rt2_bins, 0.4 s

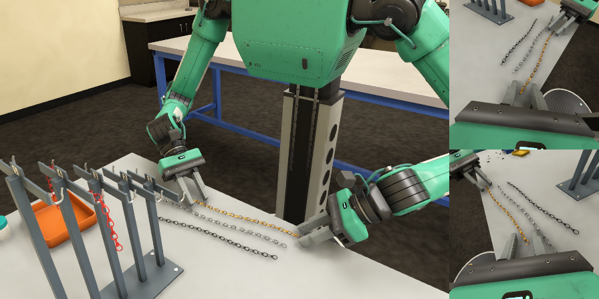R 466 -32 865, 27 76 -60, 94 -33 0, 30. L 426 238 865, 38 -69 -62, -88 -47 -1, 30. Base. Camera 932 425 1363, -69 -54 -49, -61 79 -2

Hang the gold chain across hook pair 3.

0 128 128 128 129 128 128 254 128 128 128 128 126 128 255 128 128 128
